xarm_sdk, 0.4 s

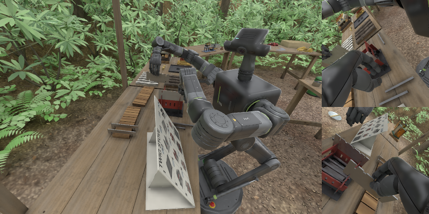R 411 -393 246, 3 9 -100, 26 96 10, 0, tips 16 41 124, 21 53 126, 4 52 125, -12 50 121, -27 51 108. L 287 -97 201, -1 -4 -100, 34 94 -4, 13, tips 15 -33 124, 23 -60 125, 6 -61 126, -10 -40 66, -22 -39 59. Base. Camera 577 595 644, -17 -81 -56, -98 18 4
right.set_servo_cartesian([411.2, -392.7, 245.7, 174.5, 0.1, 164.9])
right.set_gripper_position(0)
right.move_thumb(16.2, 40.9, 123.5)
right.move_index(21.3, 53.4, 125.5)
right.move_middle(4.0, 51.5, 124.8)
right.move_ring(-12.5, 49.6, 121.3)
right.move_little(-26.8, 50.5, 108.3)
left.set_servo_cartesian([287.1, -97.4, 200.7, -177.8, 0.1, 160.3])
left.set_gripper_position(111)
left.move_thumb(14.6, -33.1, 124.4)
left.move_index(23.2, -60.1, 125.1)
left.move_middle(5.7, -61.2, 125.7)
left.move_ring(-10.0, -40.1, 65.6)
left.move_little(-21.6, -39.3, 59.1)
base.move(0.0, 0.0, 0.0)

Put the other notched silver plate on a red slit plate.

right.set_servo_cartesian([306.5, -360.1, 242.7, 173.3, -0.6, 170.0])
right.set_gripper_position(4)
right.move_thumb(18.3, 73.0, 106.5)
right.move_index(19.2, 33.5, 115.6)
right.move_middle(4.7, 42.7, 120.1)
right.move_ring(-12.2, 46.3, 119.4)
right.move_little(-27.4, 51.0, 108.9)
left.set_servo_cartesian([287.4, -97.3, 200.7, -177.8, 0.1, 160.3])
left.move_thumb(14.6, -33.0, 124.4)
left.move_index(23.2, -59.7, 125.1)
left.move_middle(5.7, -60.8, 125.8)
left.move_ring(-10.0, -40.1, 65.7)
left.move_little(-21.4, -39.4, 59.1)
